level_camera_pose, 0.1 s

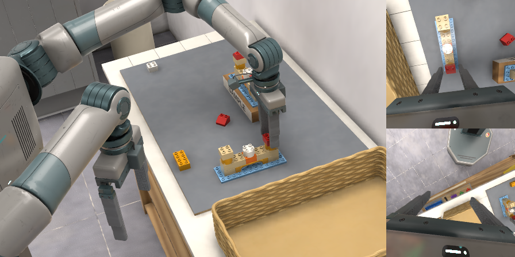R -234 892 914, 0 100 0, 27 0 96, 128. L 69 1100 1354, 0 100 0, -31 0 95, 50. Base. Camera 1931, -8 61 79, 99 13 0
R441723478500600500527500596128 L517775589500600500469500595050 B500500500

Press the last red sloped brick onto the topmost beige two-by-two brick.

R441723479500600500527500596128 L517769589500600500467500594050
